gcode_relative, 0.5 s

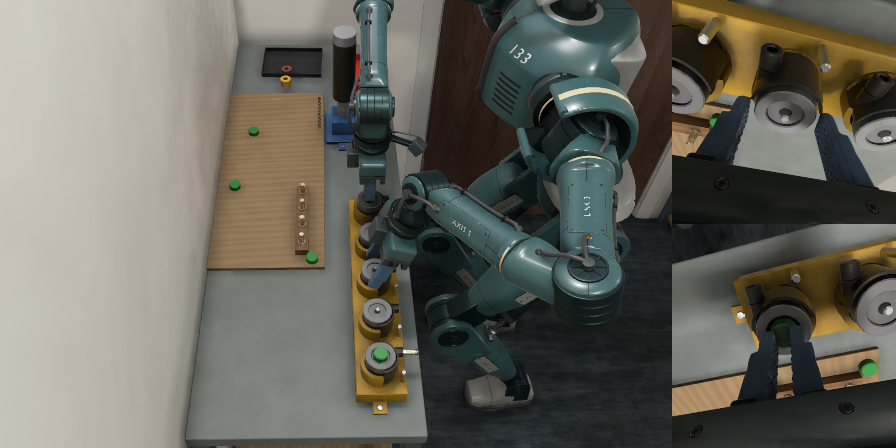R 370 118 100, 0 0 -100, 0 100 0, 13. L 369 294 85, 35 0 -94, 0 100 0, 57. Base. Camera 455 1027 1049, -1 -66 -75, -100 2 0

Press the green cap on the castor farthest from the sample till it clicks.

T1 G91 G1 X25.6 Y-28.4 Z66.3 A0.3 B-0.9 C3.7 S35.5
T2 G91 G1 X27.9 Y-29.6 Z45.5 A0.0 B0.0 C0.0 S36.2
